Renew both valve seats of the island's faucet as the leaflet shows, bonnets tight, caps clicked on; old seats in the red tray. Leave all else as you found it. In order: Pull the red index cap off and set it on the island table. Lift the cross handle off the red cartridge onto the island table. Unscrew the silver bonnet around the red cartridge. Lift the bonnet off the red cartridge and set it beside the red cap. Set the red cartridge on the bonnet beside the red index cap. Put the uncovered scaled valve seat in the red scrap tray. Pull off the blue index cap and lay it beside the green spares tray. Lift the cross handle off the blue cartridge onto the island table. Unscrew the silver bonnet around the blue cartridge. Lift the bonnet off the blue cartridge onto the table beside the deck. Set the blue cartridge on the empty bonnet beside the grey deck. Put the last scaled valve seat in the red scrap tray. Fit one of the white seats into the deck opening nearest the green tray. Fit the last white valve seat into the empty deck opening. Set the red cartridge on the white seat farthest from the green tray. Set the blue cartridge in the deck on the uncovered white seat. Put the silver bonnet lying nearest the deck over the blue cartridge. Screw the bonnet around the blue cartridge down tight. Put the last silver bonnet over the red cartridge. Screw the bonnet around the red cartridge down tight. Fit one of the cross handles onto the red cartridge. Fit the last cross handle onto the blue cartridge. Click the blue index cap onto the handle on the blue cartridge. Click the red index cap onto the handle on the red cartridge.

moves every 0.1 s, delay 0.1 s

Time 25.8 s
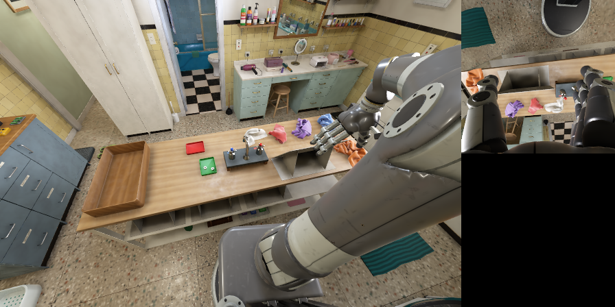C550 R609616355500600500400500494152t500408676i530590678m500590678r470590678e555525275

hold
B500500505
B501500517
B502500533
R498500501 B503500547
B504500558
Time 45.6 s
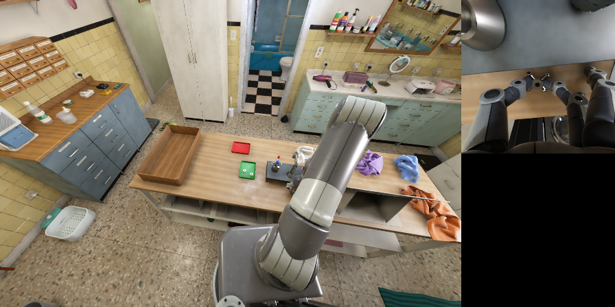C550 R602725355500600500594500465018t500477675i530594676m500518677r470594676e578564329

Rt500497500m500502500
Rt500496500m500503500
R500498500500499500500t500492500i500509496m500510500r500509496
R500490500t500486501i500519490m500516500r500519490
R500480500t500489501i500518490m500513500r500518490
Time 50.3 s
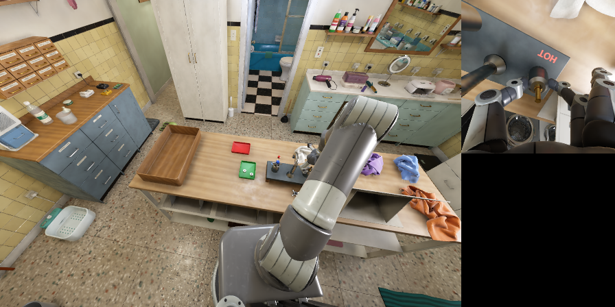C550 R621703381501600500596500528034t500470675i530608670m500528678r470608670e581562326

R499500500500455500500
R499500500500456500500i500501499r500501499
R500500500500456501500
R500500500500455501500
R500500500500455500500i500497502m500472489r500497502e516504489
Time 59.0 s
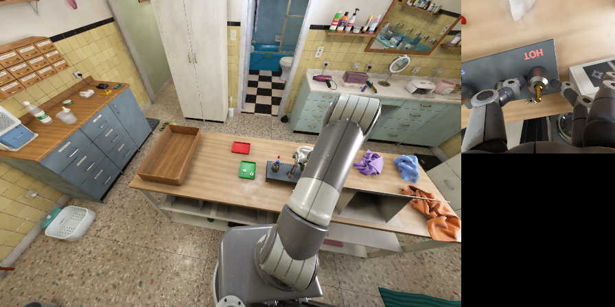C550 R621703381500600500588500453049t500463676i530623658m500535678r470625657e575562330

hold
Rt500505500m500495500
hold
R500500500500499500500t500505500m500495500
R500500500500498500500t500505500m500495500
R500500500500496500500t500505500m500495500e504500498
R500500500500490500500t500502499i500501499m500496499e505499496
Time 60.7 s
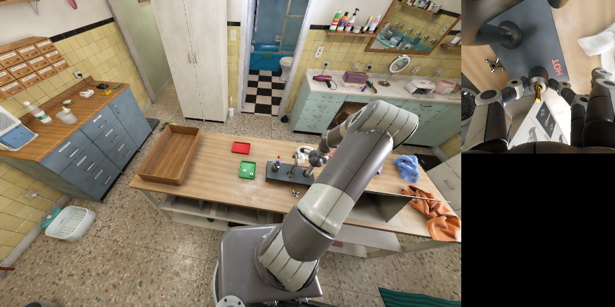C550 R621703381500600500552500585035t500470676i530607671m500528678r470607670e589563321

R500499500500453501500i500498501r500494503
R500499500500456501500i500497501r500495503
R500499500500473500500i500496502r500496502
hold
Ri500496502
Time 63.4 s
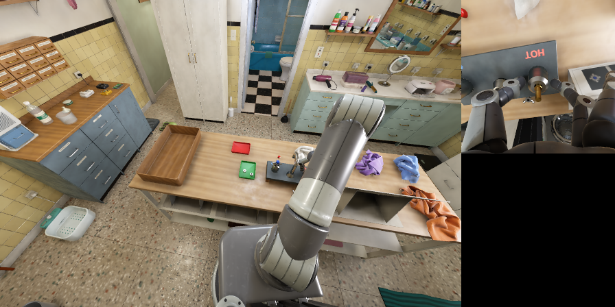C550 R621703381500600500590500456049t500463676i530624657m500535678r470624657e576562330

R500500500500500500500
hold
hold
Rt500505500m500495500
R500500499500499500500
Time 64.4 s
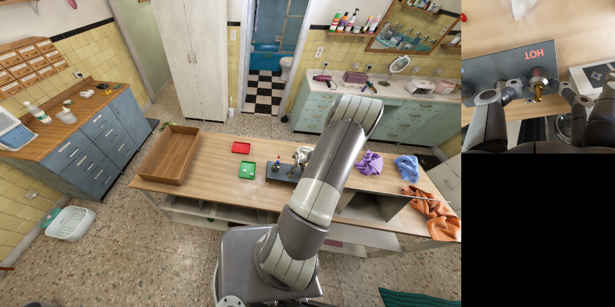C550 R621703381500600500590500457039t500468676i530624657m500531679r470624657e576562330

R501500500500459500500t500511496i500493506m500479493r500493506
R500500500500453500500t500513496i500493506m500478493r500492506
R500499500500453500500t500514496i500492506m500478493r500492506
R500499500500453500500i500492506r500492506
R500499500500452500500i500492506m500479493r500492505
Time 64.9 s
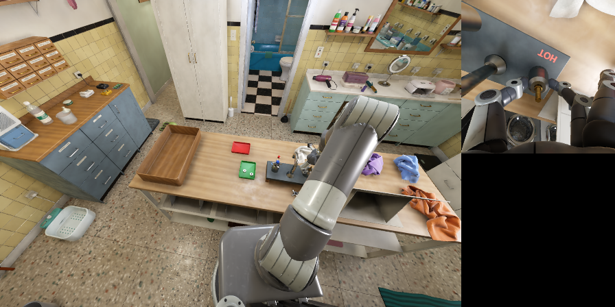C550 R621703381500600500596500527036t500469676i530617664m500529678r470616664e582562325

R499499500500452500500i500492505r500492505e518502487
R499499500500453501500i500492505r500492505
R500499500500453501500r500492505
R499499500500453500500i500494504r500492504
R499499500500453500500i500495503r500491504
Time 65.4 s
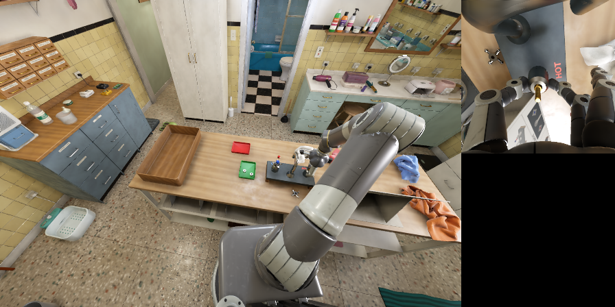C550 R621703381500600500535500594036t500469676i530605672m500529678r470604671e591563319

R499499500500456500500
R499499500500473500500i500499500r500496502
hold
Ri500499500
Ri500497501r500499501
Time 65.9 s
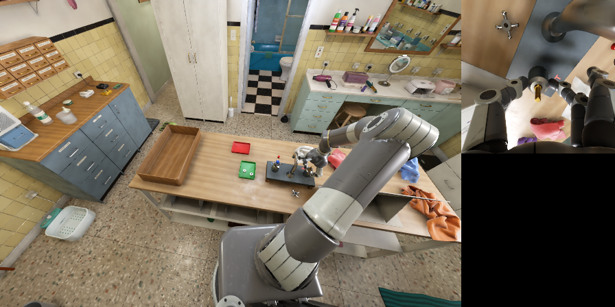C550 R621703381500600500475500597036t500469676i530600674m500529678r470595676e595564315

Rt500510497i500498501m500484495
Rt500503499i500501500m500494499
R500499500500501500500t500499500i500502499m500501500r500500499
R500500500500503500500t500498500m500502500
R500500499500508500500t500497500m500503500r500501499
R500500499500524500500t500496500m500504500
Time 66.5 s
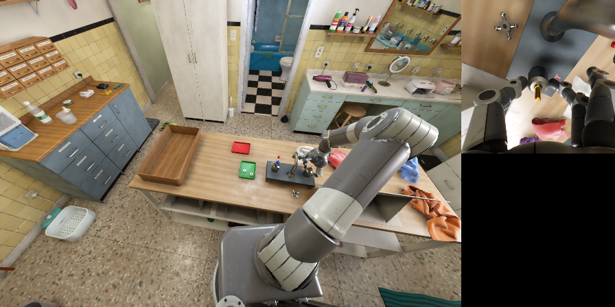C550 R621703381500600500479500598041t500467676i530600674m500531678r470594676e595564316

R500500500500541500500
R500500500500547500500i500509495r500510495
R500499500500548500500i500516490r500519490
R500499500500548500500t500499500i500516489r500518490
R500500500500548500500i500515489r500517489e488498509
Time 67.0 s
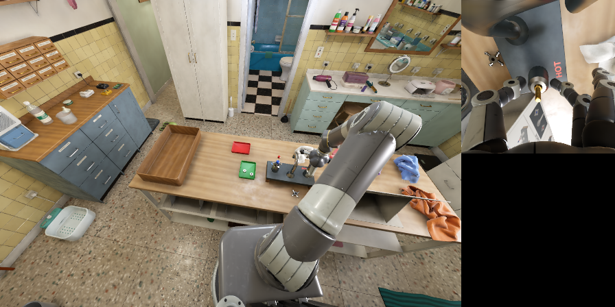C550 R621703381500600500556500583048t500464676i530611668m500535678r470608669e589563320

R499500500500548500500i500510492r500512491
R500500500500548500500i500507494r500509493
R500500500500548500500r500505496
R500500500500548500500
R500500500500548500500i500501499r500501499
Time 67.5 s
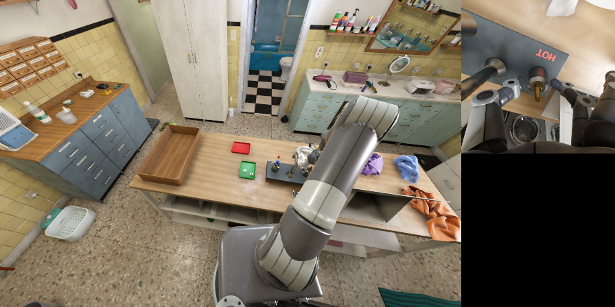C550 R621703381500600500600500503048t500463676i530624658m500535678r470624657e582562326

R500500500500544499500
R499500500500526499500e492500505
R499500500500508500500r500502498
hold
hold
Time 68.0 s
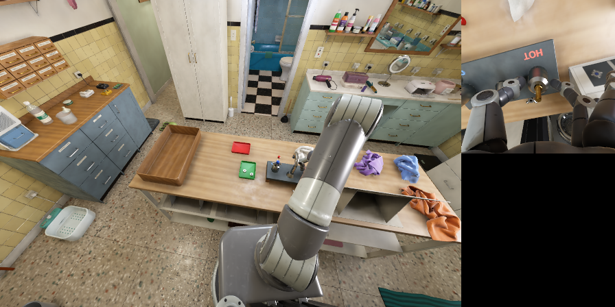C550 R621703381500600500588500452048t500463676i530624657m500535678r470623659e576562330

Rt500504500m500495500r500502498
Rt500505500
R500500500500499500500t500505500m500495500
R500500500500497500500t500505500m500495500
R500500500500495500500t500505500m500494500
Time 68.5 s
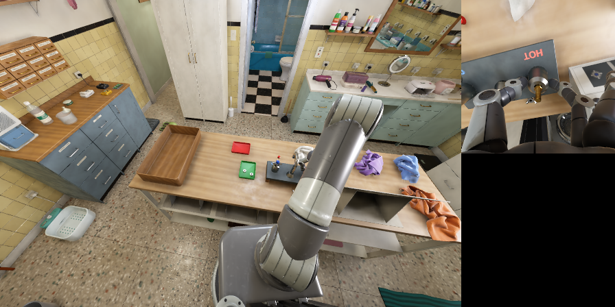C550 R621703381500600500589500454040t500467676i530624657m500530678r470622659e576562330

R500499500500490500500t500501500m500498499
R500500500500475500500t500505498i500497503m500490497r500501499
R500500500500460500500t500510497i500494505m500483494r500497502
R500499500500454500500t500513496i500493506m500478493r500493506
R500499500500452500500t500513496i500492506r500492506
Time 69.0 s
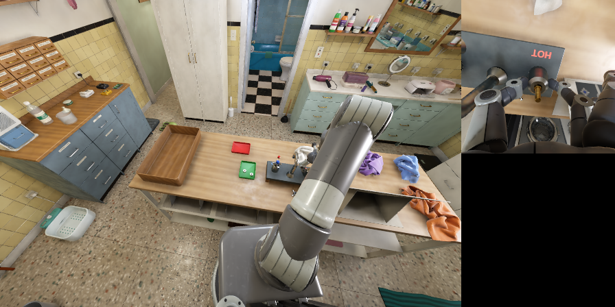C550 R621703381500600500600500500036t500469676i530621660m500528678r470618663e579562327

R500499500500452500500t500514496i500492506m500479493r500494504
R500499500500453500500i500492506r500495503
R500499499500453500500i500492505r500493504
R500499499500453501500i500492505r500492505e518503487
R500499500500453501500i500492505r500492505
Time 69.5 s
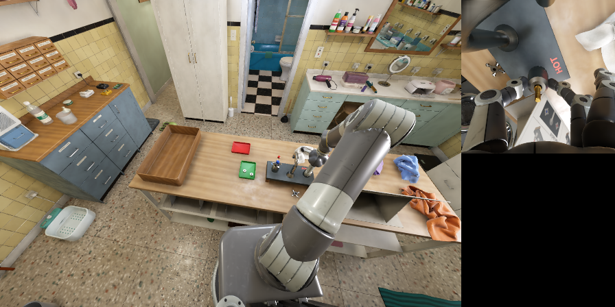C551 R621703381500600500560500580035t500470676i530609669m500528678r470607670e587562322

R500499500500453500500i500492505r500493504
R500499499500453500500i500492504
R500499500500456500500
R500499500500473500500i500495502r500498501
R500499499500491500500
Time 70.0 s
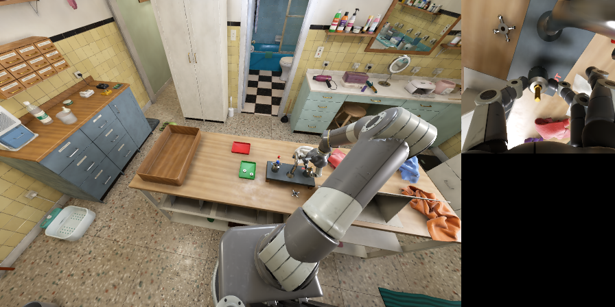C550 R621703381500600500478500598035t500470676i530598675m500528678r470600675e595564316

hold
hold
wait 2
R500499500500501500500t500507498m500489497
Rt500499500m500499500
R500499500500503500500t500498500m500501500
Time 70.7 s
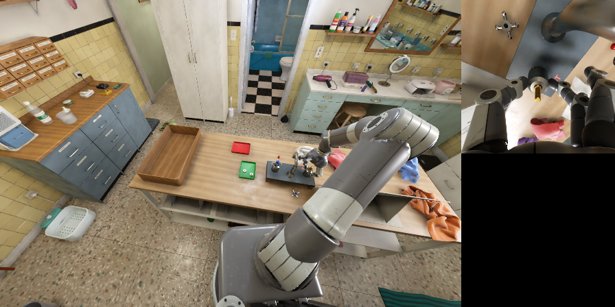C550 R621703381500600500476500597035t500470676i530596676m500528678r470599675e596564315

R500500500500508500500t500497500m500502500
R500500500500524500500t500497500m500503500
R499500500500541500500t500495500i500508496m500505500r500507496
R499500500500547500500t500496500i500518490r500515491e489497508
R500500500500548500500i500520488r500516490
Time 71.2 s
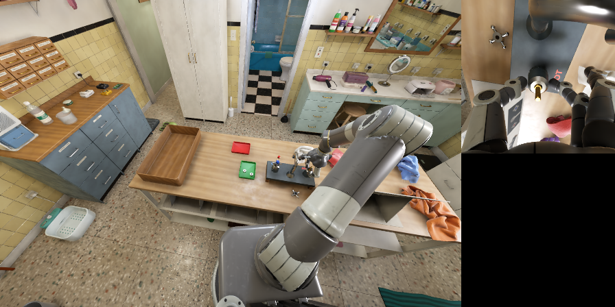C550 R621703381500600500512500599044t500466676i530597675m500532679r470599675e592563318

R501499500500548500500i500518488r500515490
R500499500500548500500i500512491r500512490
R499500500500548500500i500508494r500509492
R499500500500548500500i500504496r500506495
R500500500500548500500i500502498
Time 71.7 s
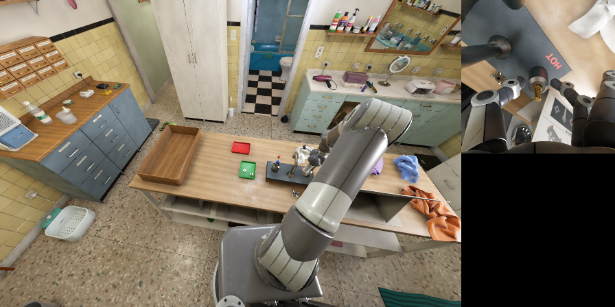C550 R621703381500600500587500548049t500463676i530622659m500535679r470621660e585562323

R500500500500548500500i500502498
R500500500500548500500i500505496e487501510
R500500500500544500500
R500500500500527500500i500503497
Ri500500499
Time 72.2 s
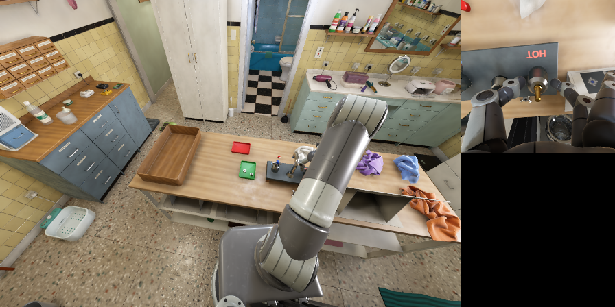C550 R621703381500600500591501459049t500463676i530624657m500535679r470624657e577562329

R500500499
hold
Ri500501500
hold
Rt500505500m500494500
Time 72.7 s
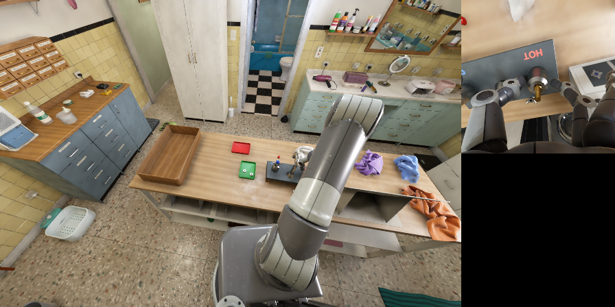C550 R621703381500600500588500453049t500463676i530625656m500535679r470624657e576562330

hold
R500500500500499500500t500505500m500494500
Rt500505500m500494500
R500500500500497500500t500505500m500499499
R500500500500494500500t500504499i500499501m500492498
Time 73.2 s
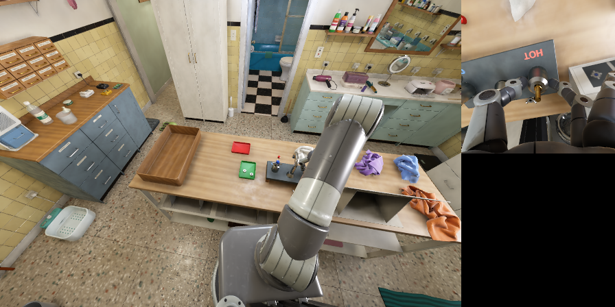C550 R621703381500600500589500454039t500468676i530625657m500530679r470624657e576562330

R500500500500483500500t500509497i500495504m500484495r500496504
R500500500500466500500t500513496i500491507m500477493r500491507
R500500500500456500500i500492507r500491507
R500499500500453500500t500514496i500492506m500478493r500492506
R500499500500452500500i500492506r500492506
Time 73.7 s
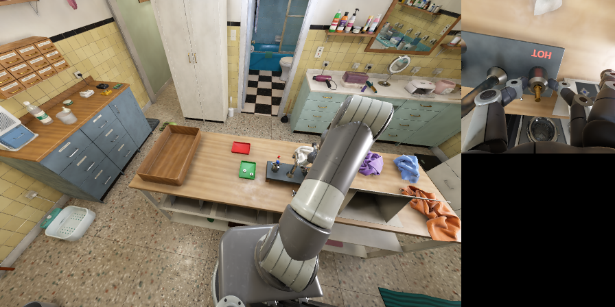C550 R621703381500600500600500500035t500469676i530617663m500528678r470617663e580562327

R500500500500452500500i500492506r500492505e517501487
R500500499500453500500i500492505r500492505
R500499499500453500500r500492505
R500500500500453500500i500497501r500492505
R500500499500453501500i500496502r500492504
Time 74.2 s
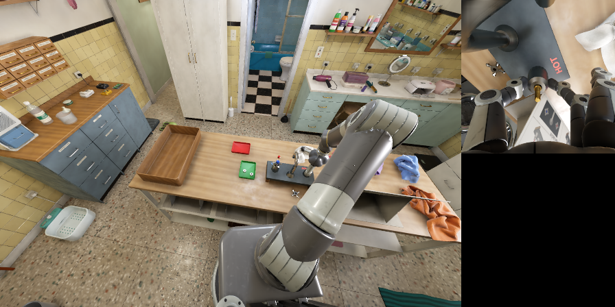C551 R621702381500600500560500580035t500469676i530605672m500528678r470606671e588562320

R500499499500453501500i500494503r500496502
R500500500500453500500t500513496i500493504r500497501
R500500500500464500500r500497501
R500500500500483500500
R500500500
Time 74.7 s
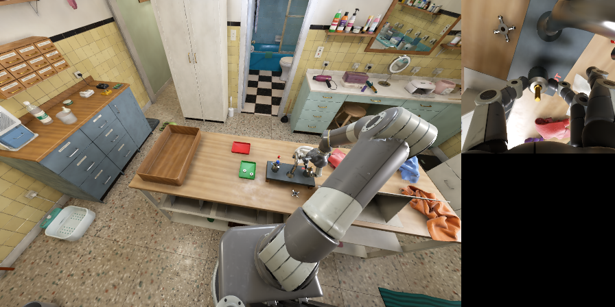C550 R621702381500600500478500598035t500470676i530598675m500528678r470597675e595564316

hold
hold
Rt500507498m500489497
R500500500500501500500t500500501m500499500
R500500500500503500500t500498500m500501500
R500500500500508500500t500497500m500502500
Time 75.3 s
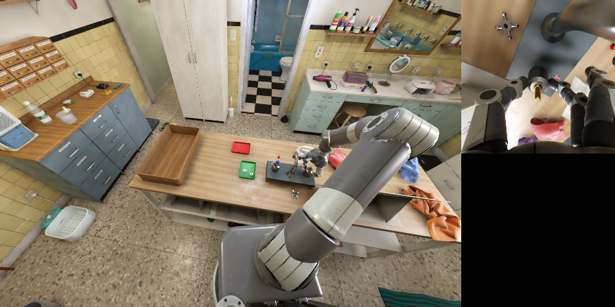C550 R621702381500600500476500597037t500469676i530598676m500529678r470596676e596564315

R500500500500524500500t500496500m500503500
R500500500500541500500t500494500i500508496m500506500r500508496e491497507
R500500500500548500500i500516491r500518490
R500500500500548500500t500498500i500520487m500503500r500520488
R500499500500548500500i500515489r500518488
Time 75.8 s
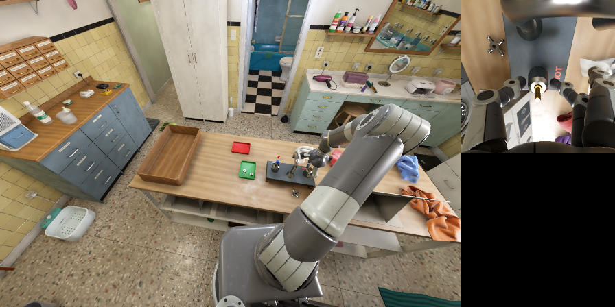C550 R621703381500600500531500595048t500463676i530605672m500535679r470603672e592563318

R499499500500548500500i500510492r500513490
R499500500500548500500i500509492
R500500500500548500500i500508493r500505496
R500500500500548500500i500505496e487500509
R500500500500548500500i500505496
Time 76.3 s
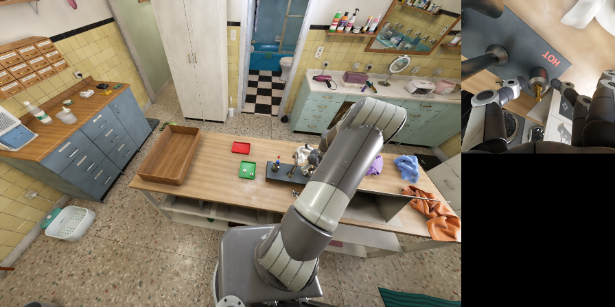C550 R621702381500600500595500531050t500463676i530621661m500536679r470623658e583562325

R500500499500548500500i500503497
R500500500500544500500i500501499
R499500500500526500500i500501499
R500500500500508499500i500503497
Ri500503497
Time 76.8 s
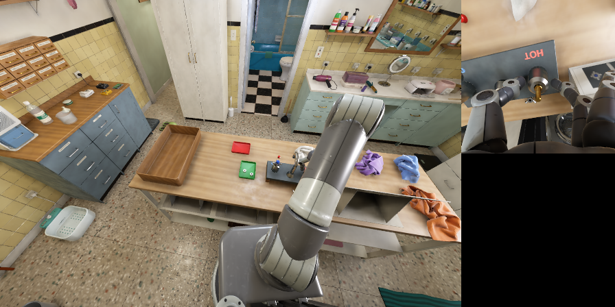C551 R621702381499600500589501454050t500463676i530623659m500536679r470625657e576562329

hold
Rt500505500i500502498m500494500
hold
Rt500506500m500494500
R500500500500499500500t500505500m500493500
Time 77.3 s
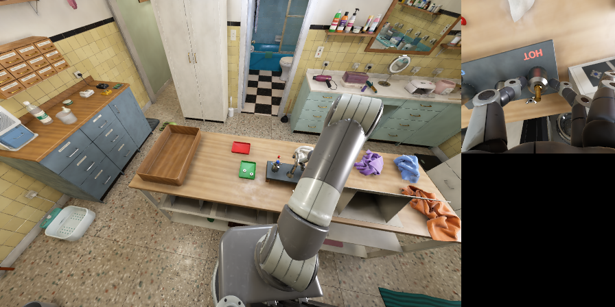C550 R621702381500600500588500453042t500466676i530622659m500531679r470625657e576562330

R500500500500497500500t500501500m500498499
R500500500500495500500t500505498i500501499m500490497r500499501
R500500500500491500500t500510497i500498502m500483494r500495504
R500500500500475500500t500514495i500494505m500477492r500491507
R500499500500459500500i500492506m500478493r500492506
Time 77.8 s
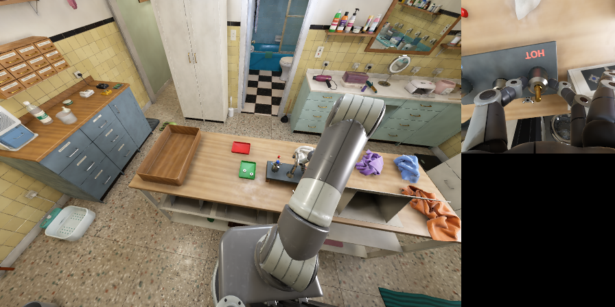C550 R621702381500600500594500466037t500468676i530620661m500529678r470621660e576562329

R500499500500453500500t500514496i500492506m500478493r500492506
R500499500500453500500i500494504r500492505e518500488
R500499500499453500500i500498501r500492505
R500499500500453501500r500492505
R500499500500453501500i500502498r500492505
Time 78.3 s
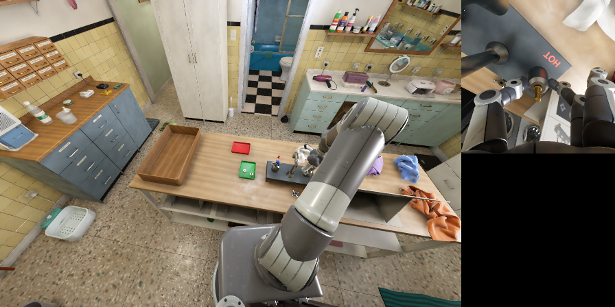C550 R621703381500600500585500553036t500469675i530605672m500528678r470609668e584562324

R500499499500452500500r500492505
R500499499500452500500r500492504
R500499500500453500500r500492504
R500499500500453500500
R500499500500456500500e515505489
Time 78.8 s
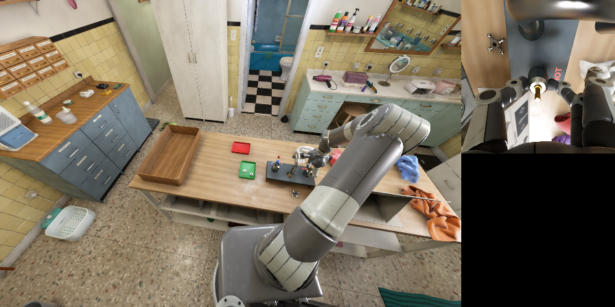C550 R621702381500600500508500600036t500469675i530602674m500528678r470597675e592563318

R500499500500473500500
hold
hold
hold
hold
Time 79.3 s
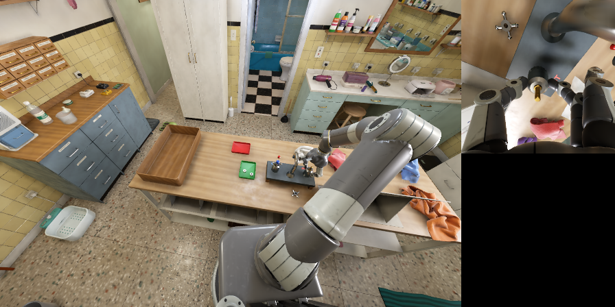C550 R621702381500600500475500597036t500469676i530602674m500528678r470595676e596564315

Rt500510497i500505497m500484495
R500499499499501500500t500503499i500502499m500494499
R500499499499503500500t500499500i500501500m500501500
R500499500500508500500t500498500m500502500
R500500499500524500500t500497500m500503500
R500500499500540500500t500496500i500498501m500504500
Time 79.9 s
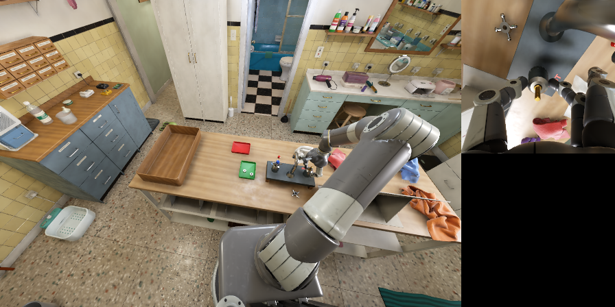C550 R621702381500600500482500598040t500467676i530602674m500531679r470595676e596564315

R499500501500547500500i500511493m500505499r500514492
R500500500500548500500i500513491m500503499r500517491
R500500500500548500500m500501500r500519488
R500500500500548500500t500499500i500509493r500516489
R500500500500548500500i500511491r500512490
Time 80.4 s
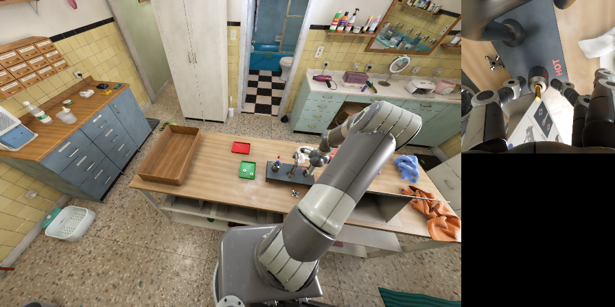C550 R621702381500600500563500577048t500464676i530613667m500535678r470611668e588562321

R499499500500548500500r500508493e487498509
R499500500500548500500r500504496
R500500499500548499500i500503497r500503498
R500500500500548499500
R500500501500544500500
